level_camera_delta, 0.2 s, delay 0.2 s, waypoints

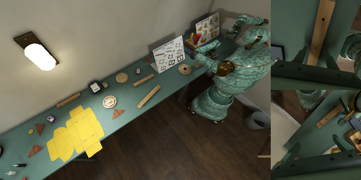R 965 973 1190, -1 100 0, -100 -1 -2, 110. L 789 1172 1101, 0 100 -1, 49 -1 -87, 58. Base. Camera 1999, -8 86 51, 100 9 0

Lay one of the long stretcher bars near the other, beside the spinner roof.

R499500500500500501500 L500508500500500500500 B500500500
